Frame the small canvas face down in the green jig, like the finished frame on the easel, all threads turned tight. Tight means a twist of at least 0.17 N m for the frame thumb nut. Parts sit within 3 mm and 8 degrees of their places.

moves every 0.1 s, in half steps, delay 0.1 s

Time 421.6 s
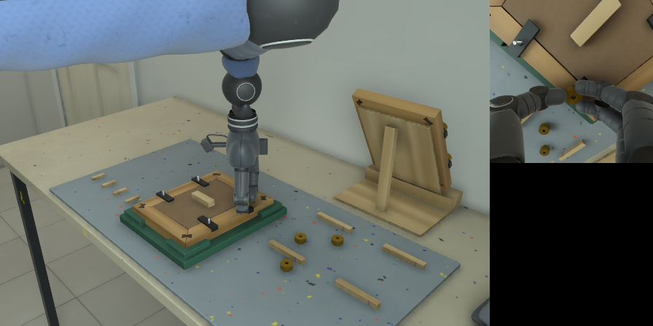C526 R498639481500600499508500600011t500482658i515514659m485517660e508514381

R497498499t500499500i500501500m500501500
R497496499t500498500i500502500m500502500
R498490501t500497500i500503500m500502500
R500480500500498500500t500496500i500504500m500503500e500482500
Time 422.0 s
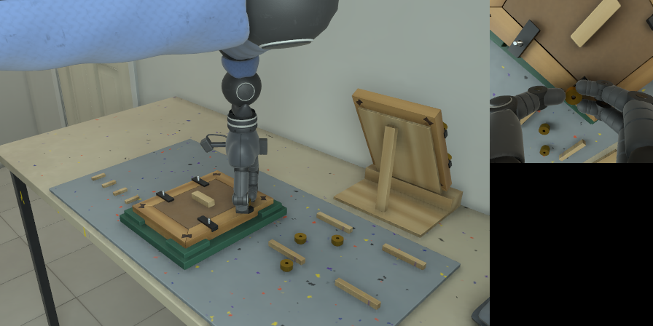C526 R498639481500600499508501600016t500479658i515516660m485520660e508514381

R511466495500488500500t500495500i500509500m500505500e497456499
R526458489500476500500i500509500m500503500e497450488
R552470478500454500500e500472477
R574482471500436500500t500499501i500501501e501480471
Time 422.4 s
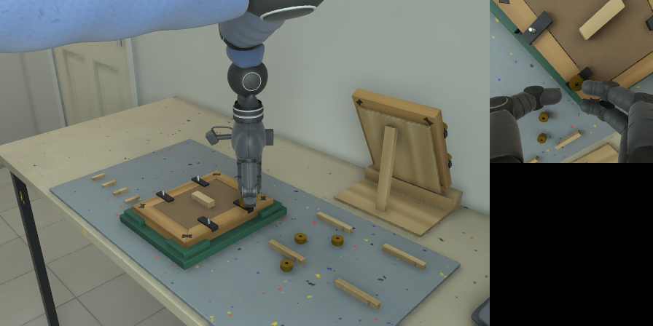C526 R502633480500600500495500600027t500475658i515524660m485524660e508507380

R583492468500430500500i500499500e500482474
R582498469500428500500e502500473
R583494470502428499500
R583498468501426497500
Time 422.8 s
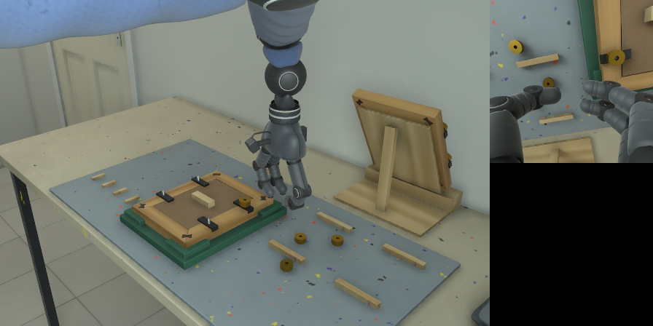C526 R522632472499600500441499581028t500474659i515525660m485524660e508503372

R585502467501426497500
R582512466499426498500
R576534470499430498500
R565556476499438498500e505542511
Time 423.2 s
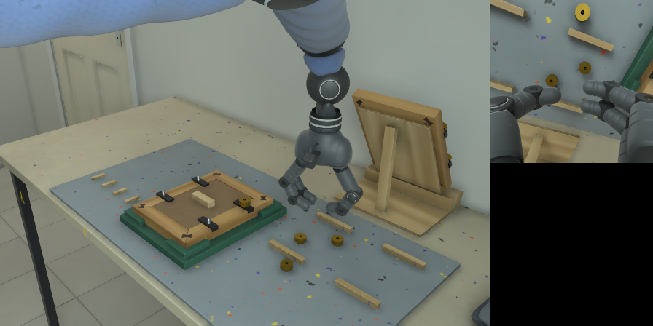C526 R540636466499600500408499539028t500474659i515525660m485524660e508503371

R542558484501456497500e507560503
R518548491501478497500e505552504
R501524497501492497500
R496506500
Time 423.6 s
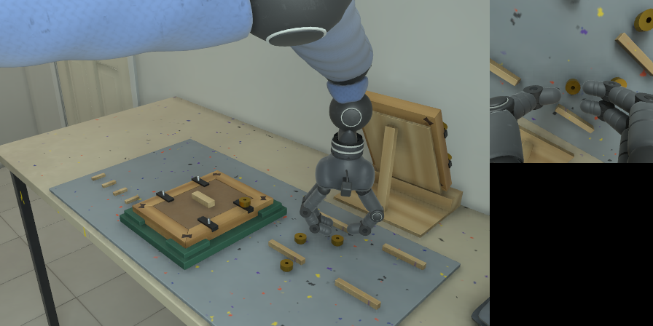C526 R547646463500600500402500519028t500474659i515525660m485524660e509511372

hold
hold
R496510498
R497522495
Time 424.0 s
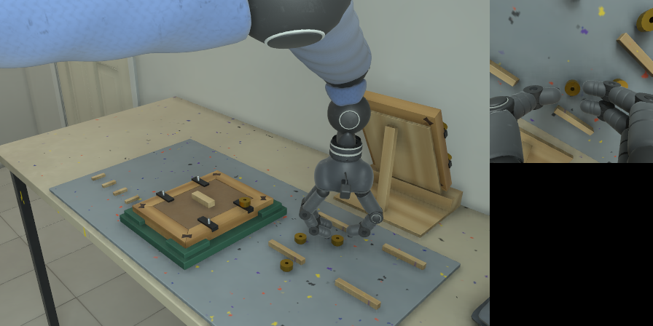C526 R546647463500600500402500519028t500474659i515525660m485524660e509512371

R497522495
R496514498
R496506500
hold
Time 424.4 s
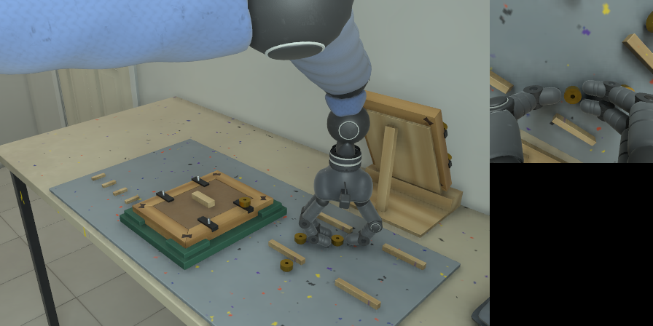C526 R546651463500600500402500519028t500474659i515525660m485524660e509514371

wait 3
R497496499
hold
hold
Rt500505500i500495500m500495500
R497496499
Rt500505500i500495500m500495500
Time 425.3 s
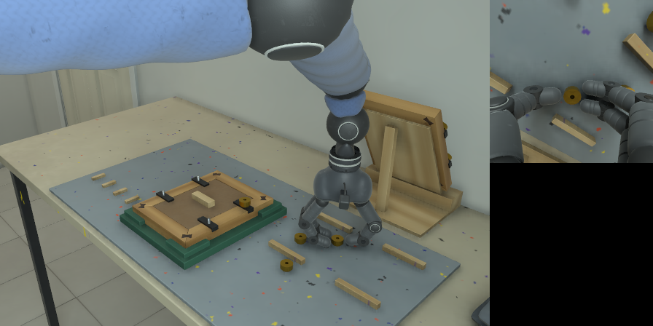C526 R546651463500600500402500519023t500477659i515522660m485522660e509514371

Rt500503500i500495500m500495500
Rt500499500i500495500m500495500
Rt500498499i500495500m500500499
Rt500500499i500500499m500499499
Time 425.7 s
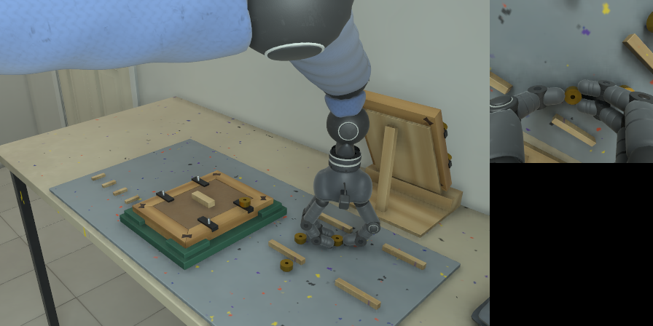C526 R546651463500600500402500519016t500478659i515517660m485517661e509514371

Rt500504498i500500499m500498499
Rt500505498m500497499
Rt500503499m500498499
R497490499
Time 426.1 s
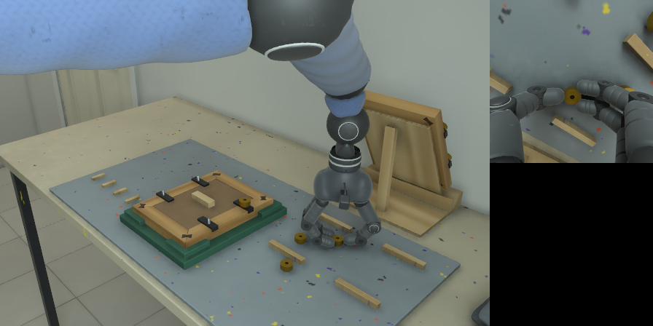C526 R546651463500600500402500519015t500479658i515517660m485517660e509514371

R497484499i500498499m500497498
R491460501498484501500
R479426501498458501500t500503499m500496499
R463412501500434500500i500498499e494438494
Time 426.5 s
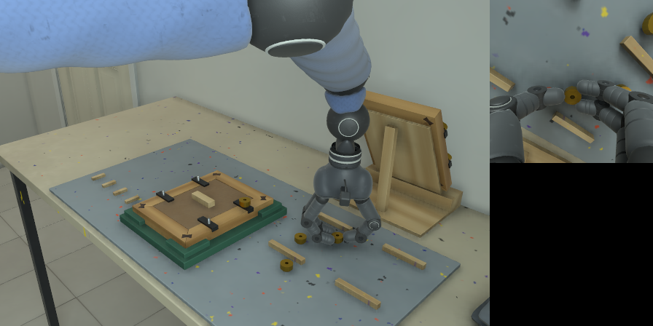C526 R545646463500600500401500511015t500479658i515517660m485517660e509509370

R446428500500416500500t500504499i500497499m500496499e494444490
R436452499500406500500m500496498e498478485
R434472500498404501500t500504498e499490487
R433486499498404501500t500505498i500496499m500495498e497484499
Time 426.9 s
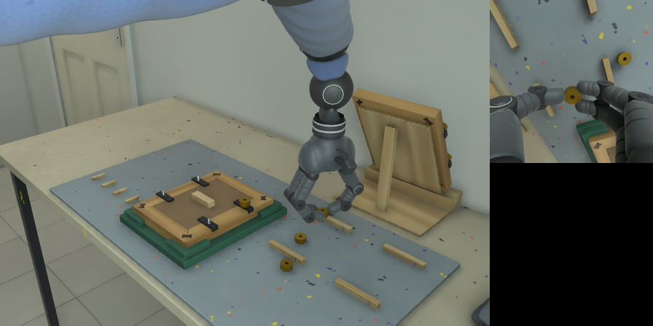C526 R534633463500600500413500451014t500480659i515516659m485517660e508501366

R433492501498404501500e496478505
R433494501500404500500e500496496
R432496500500404500500e502510492
R431498498498404501500e501504502
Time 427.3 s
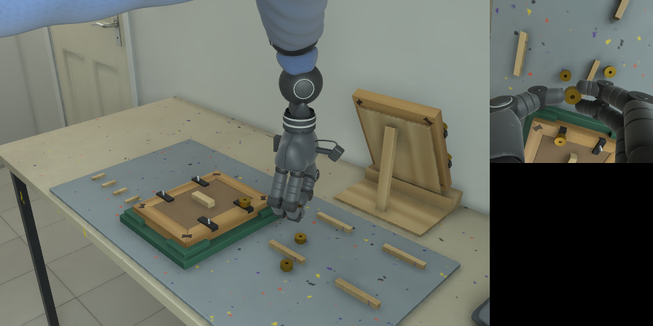C526 R521632463500600500466500406014t500480658i515516660m485517660e507498364

R432498500498404501500e497486511
R431496502498404501500e500502504
R433496501501402502500e502514496
R433498499501402502500
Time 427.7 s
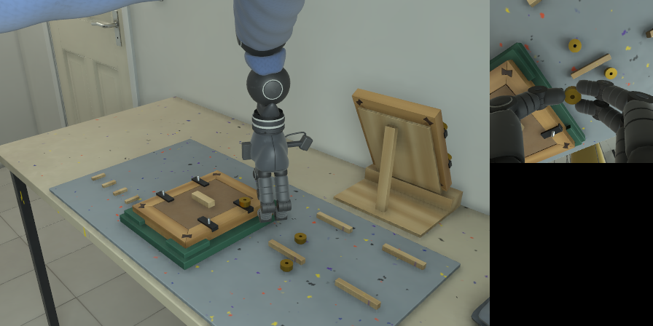C526 R507632463501600499536499407014t500480658i515516660m485517660e507497365

R433496499500404500500
R430496501498404501500
R431496502498404501500e495478522
R433498501498406501500e495478522
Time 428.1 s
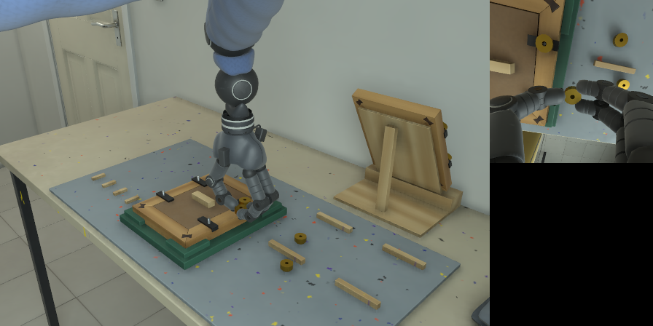C526 R493632462500600499588499453014t500480658i515516660m485517660e506493369

R436498499500408500500e495484519
R448496499501424502500e497488514
R462496500499446503500
R477498500498470501500
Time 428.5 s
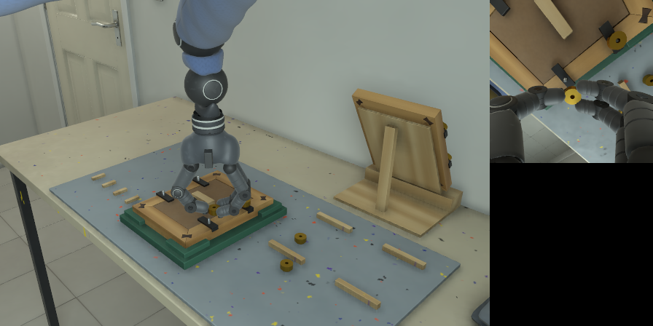C526 R481632462500600500599500511014t500480658i515516660m485517660e505489373

R489498502500488500500
Rt500503499i500497499
Ri500498499m500496498
hold
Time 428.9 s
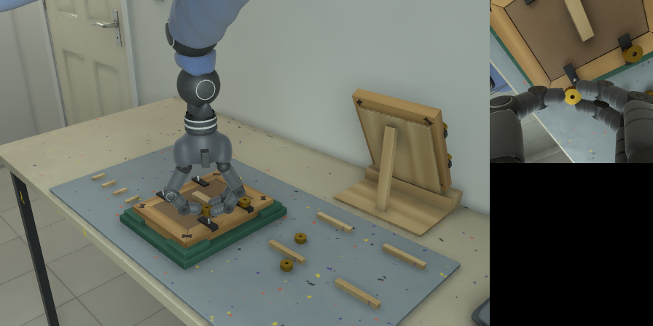C526 R479632463500600500598500521014t500480659i515516660m485516660e505489373

R498498501500500500500
R500502504500498500500
R501504506500496500500
R501506506500494500500
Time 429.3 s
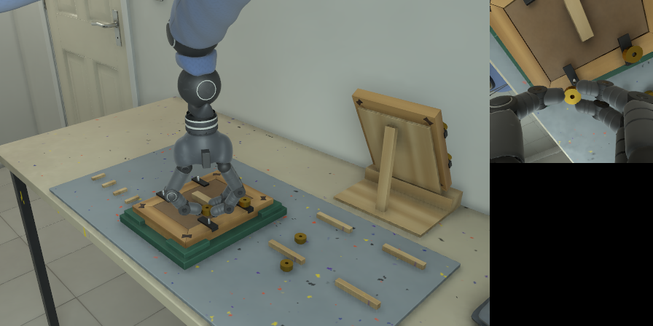C526 R480632463500600500598500521014t500480659i515516660m485516660e505490374

R499506506502492499500
R497506507502492499500
R494506506500492500500e494486520
R496504505500490500500e484458535
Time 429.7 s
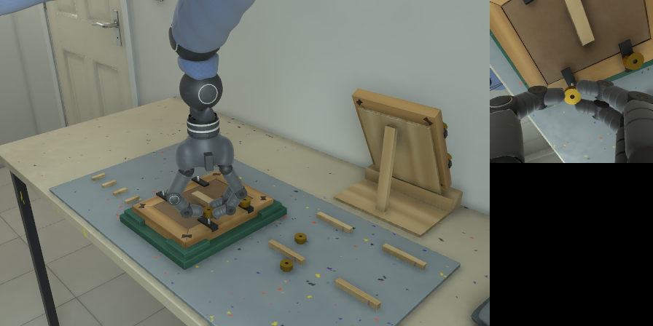C526 R480634464500600500597500526014t500480659i515516660m485516660e505491375

R498502504e483456534
R497500502500496500500e489470523
R496504498500498500500m500495498e494488513
R499504498e499500506
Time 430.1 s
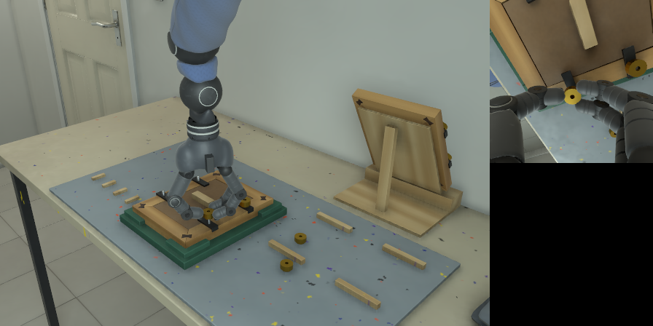C526 R480636465500600500595500531014t500480659i515516660m485516660e502482382

R499508498e502508503
R498508501e501506506
R496508500m500496498e501510506
hold
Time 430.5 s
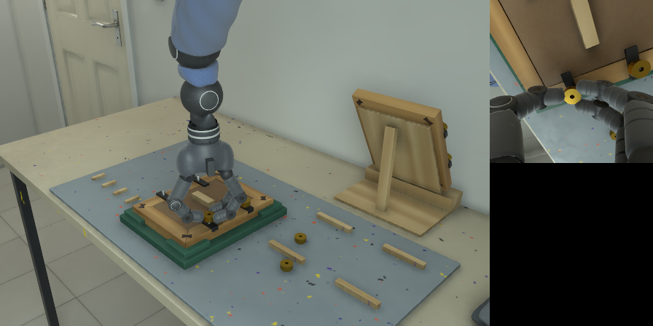C526 R480638465500600500595500531014t500479659i515516660m485516660e502482384

R497498499
Ri500497499
hold
R496498500500502500500
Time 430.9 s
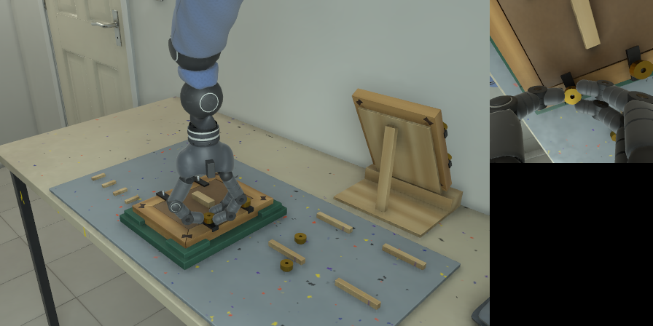C526 R480638465500600500595500531014t500480659i515516660m485516660e502482383

R496500500500516500500e511528487
R496500500500536500500e521556469
R498500501500558500500t500504498i500497498e524576459
R498500501500578500500
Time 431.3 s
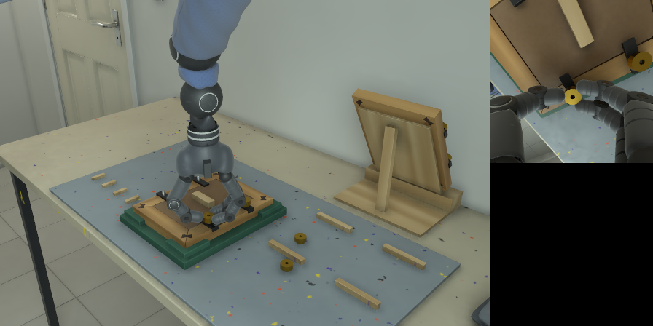C526 R480638465500600500599500514014t500480659i515516660m485516660e504487380

R498498501500592500500m500495498
R498498501499600498500
R498498501499602498500
R499498503500602500500e505526490
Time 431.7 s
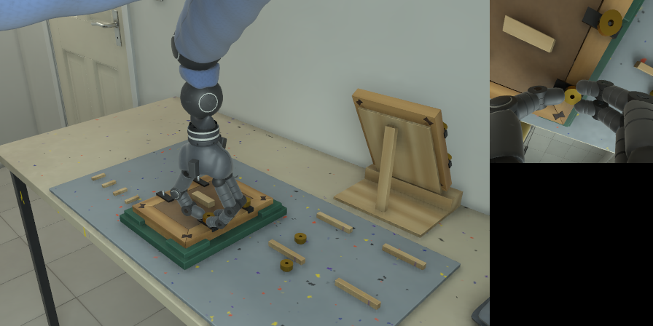C526 R480639465500600500581500441013t500480658i515516659m485516660e507498375

R500498500500602500500
R500498500500602500500
R500500500500600500500e505526490
R500500500500598500500
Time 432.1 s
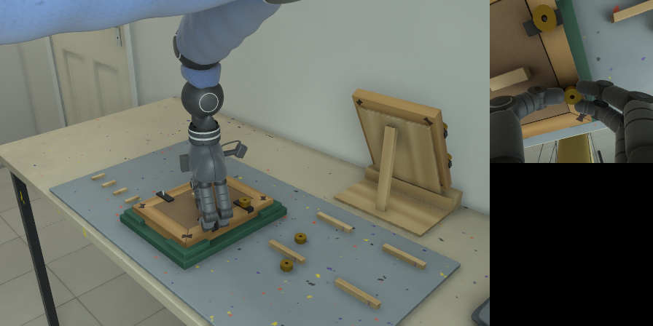C526 R480639465500600500529500404013t500480659i515516659m485515659e508502373

R500498500500598500500e504520488
R500498500500598500500
R500498500499598498500
R499500498500598500500e502520492
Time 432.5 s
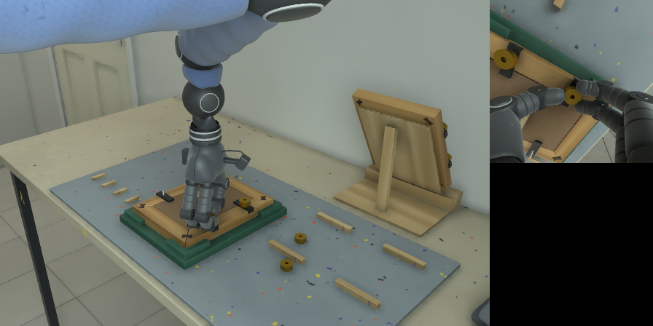C526 R480639465500600500450500413013t500480658i515516659m485515660e509507371

R499498498500598500500
R499498498500596500500e501504494
R499500498500594500500
R499498498500594500500e502510492
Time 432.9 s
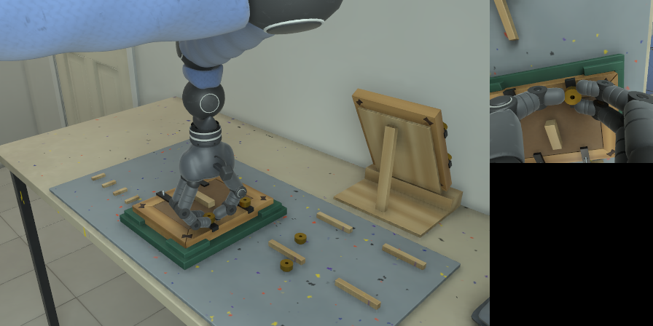C526 R481639465500600500409500458013t500480658i515516659m485516660e509508370

R498500497500594500500
R498498497500596500500
R498498497500598500500e500518493
R496500498500598500500
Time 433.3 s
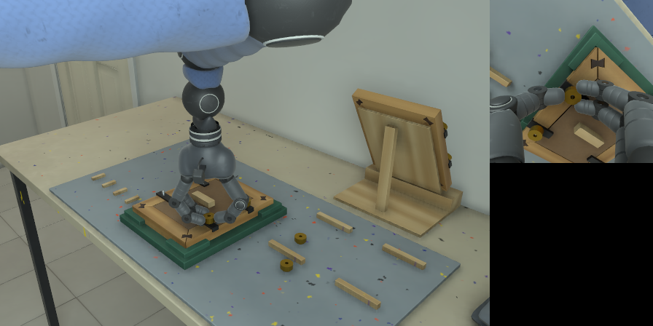C526 R481639465500600500406500535013t500480658i515516659m485516660e509512369

R496498498500596500500
R496498498500596500500e501520494
R496500498500598500500
R494498499500598500500e501514494
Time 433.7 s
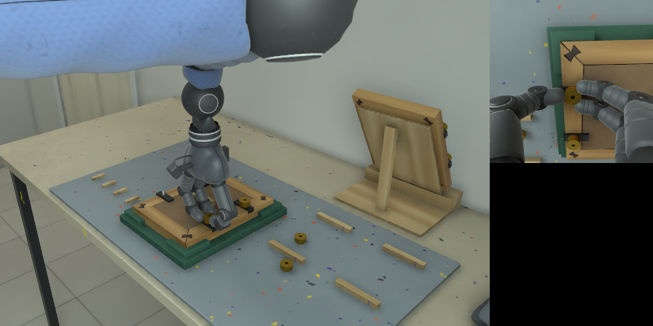C526 R480639465500600500452500588013t500480658i515516659m485516660e509515368

R494498499500598500500
R496498500500596500500
R496498500500596500500e501516494
R496498500500598500500
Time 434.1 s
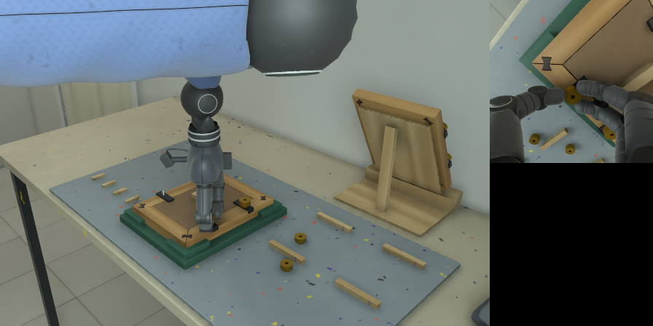C526 R480639465500600500522500598013t500480658i515516659m485516660e509518367

R496498500500598500500
R497498499500578500500
R497498499502542499500
hold
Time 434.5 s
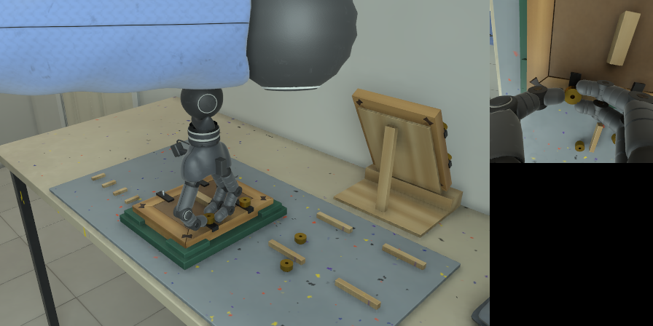C526 R480639465500600500568500574013t500480658i515516659m485515660e510521367

hold
R497498499500492500500t500503499i500497499m500496498
R497498499500486500500t500501500i500499500m500499500e499472506
R497498499500472500500t500499500i500501500m500501500e497458514
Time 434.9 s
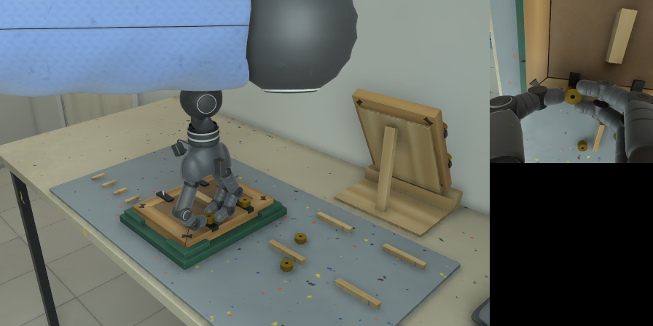C526 R480639465500600500567500574013t500480658i515516659m485515659e510521366

R497498499500456500500t500498500i500502500m500502500
R497498499500434500500t500497500i500503500m500504500e500484500
R499498498500416500500t500497500m500503500
R498496501500404500500t500499500e499484506
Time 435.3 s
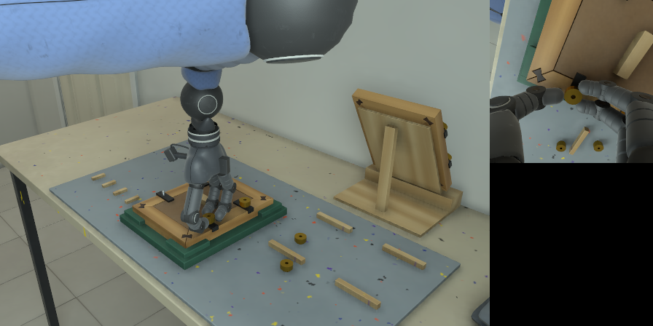C526 R480639464500600500534500594019t500477659i515519660m485519660e509515368

R498496501500400500500
R500494500499400498500e499484503
R499498498499400498500i500501500m500502500
R498496501500400500500e499482506
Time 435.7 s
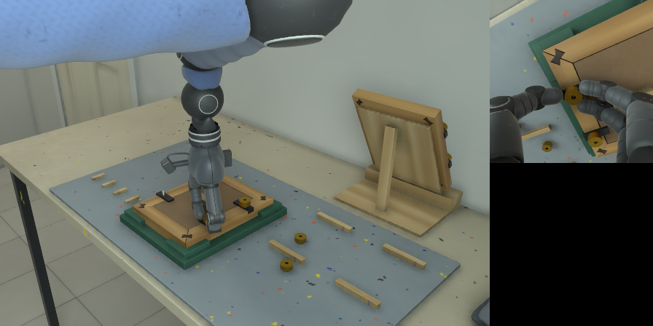C526 R480639464500600500463500593021t500477659i515520660m485520660e509511369

R498496501500400500500
R498496501500402500500i500501500
R498500501500404500500e501504497
R499498503500406500500
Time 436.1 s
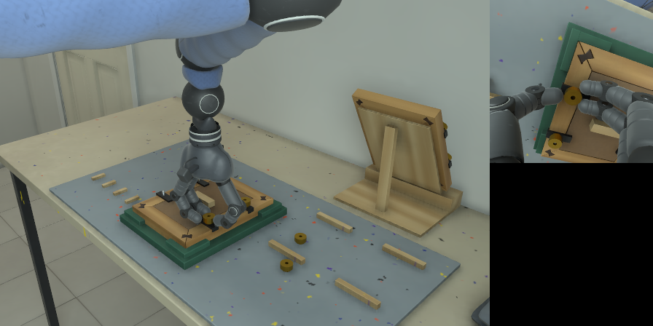C526 R481639465500600500407500537022t500477659i515521660m485521660e509508370

R498496501499404498500
R497496502499402498500e498484508
R497496502500400500500
R497496502500400500500e497482507
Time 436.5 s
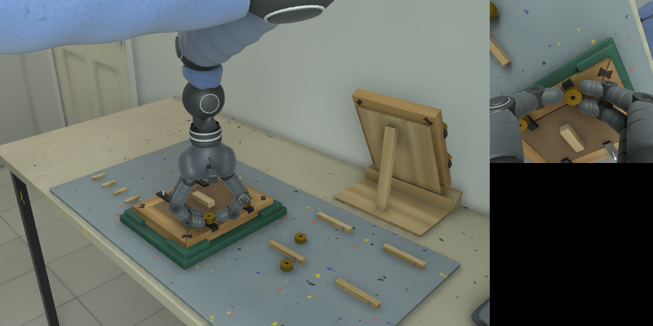C526 R481639465500600500403500476022t500477659i515521660m485521660e508506372

R497496502502400499500
R497496502500400500500e496480509
R496498500500400500500
R497496502499400498500
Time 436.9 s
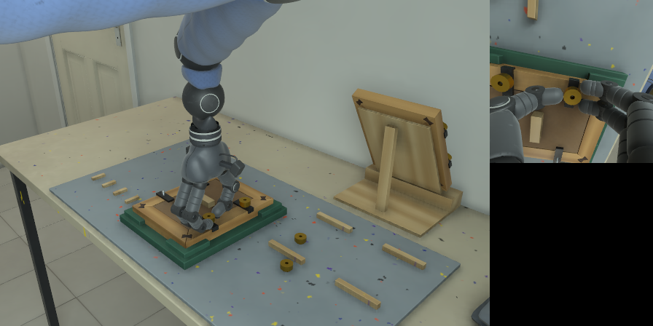C526 R481639465500600500452500412022t500477659i515521660m485521660e507500374

R496498500500400500500e496482509
R496498500500400500500
R497496499502400499500
R496496500500400500500e496482509
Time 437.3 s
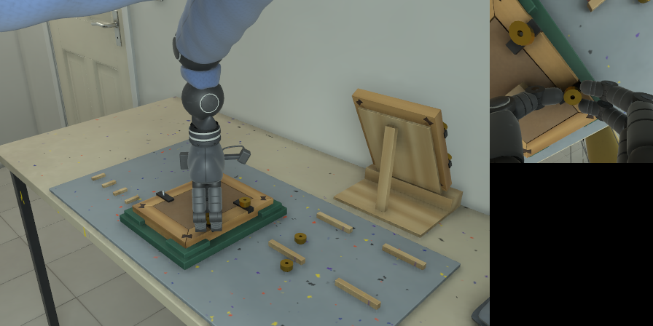C526 R480639465500600500524500403022t500477659i515521660m485521660e506496376

R496498500500400500500
R496498500499400498500e494476513
R497496499500400500500
R496496498500400500500
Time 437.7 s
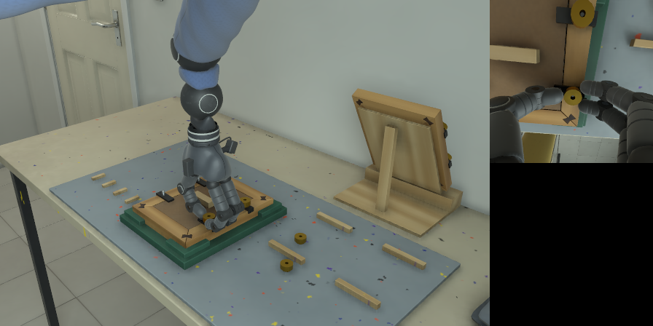C526 R480639465500600500583500444022t500477659i515521660m485521660e505491379

R497496499500400500500e495478510
R496498498500420500500
R496496500500458500500
R497498499
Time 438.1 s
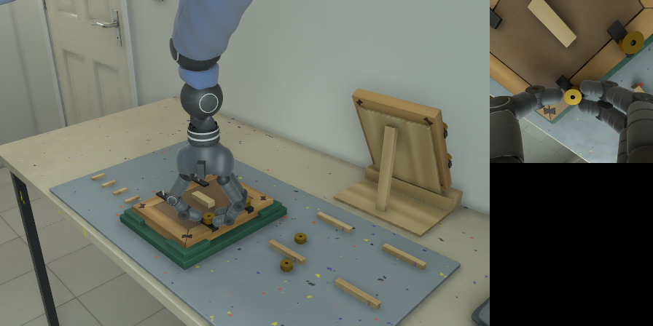C526 R480639465500600500600500496022t500477659i515521660m485521660e504487381

hold
hold
R498496501501504497500t500505500i500496500m500495500
R498496501501508497500e505518490
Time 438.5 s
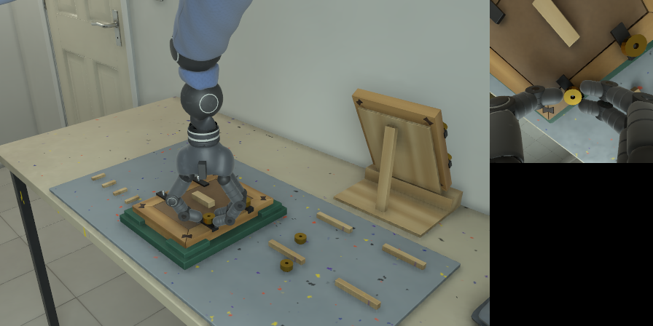C526 R480639465500600500600500495020t500478659i515521660m485520660e504487381

R497498499500512500500t500505500i500496500
R497498499500514500500t500499499i500495500m500501500
R498498501500524500500t500500499i500500501m500499500
R498498501500536500500t500502498i500500499m500498499
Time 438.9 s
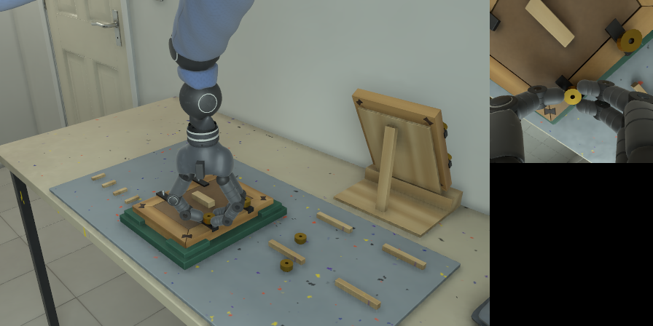C526 R480639465501600500599500483016t500478659i515517660m485519660e505490379

R498498501500560500500t500505498i500499499m500496499
R498498501500582500500m500497499
R500498500500596500500e507526489
R500498500500600500500i500498499
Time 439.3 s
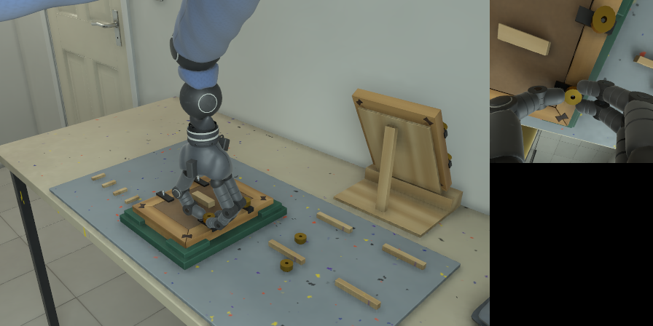C526 R480639465500600500576500434014t500480658i515517660m485517660e506494377

R501498502502600499500m500497498
R500498500502600499500t500505498i500497498m500496498e506524487
R500498500500600500500i500497499
R500498500501600502500
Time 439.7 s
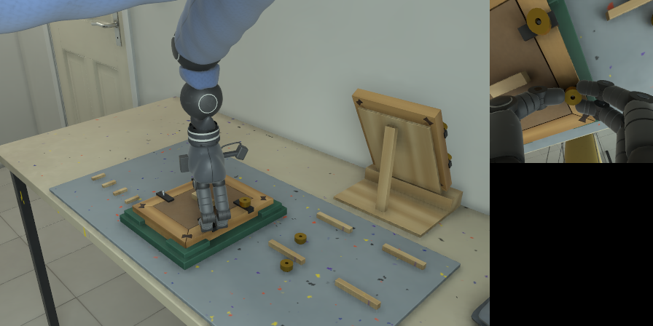C526 R480639465501600500521500402014t500480658i515516659m485517660e507498375

R499498498501600502500e505526485
R499496498500600500500
R499498498500600500500
R497498499500600500500e504524488
